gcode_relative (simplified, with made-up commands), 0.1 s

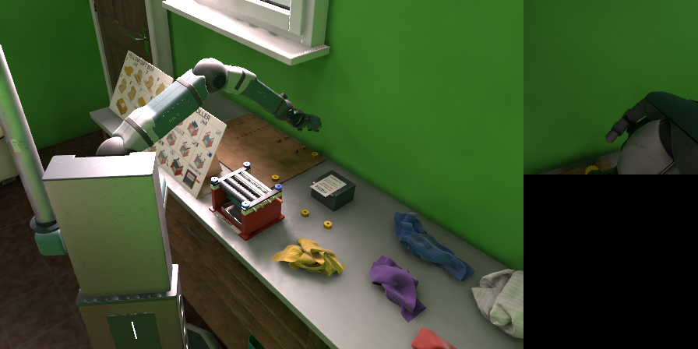R 516 -624 1028, 60 -6 -80, -8 -100 1, 25, tips 15 19 124, 16 75 125, 6 43 74. Base. Camera -931 -266 1890, 80 -10 -59, -11 -99 2

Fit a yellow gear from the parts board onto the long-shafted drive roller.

G91 G1 X6.9 Y-8.9 Z-22.3 A-0.1 B-1.3 C-0.7 S24.4
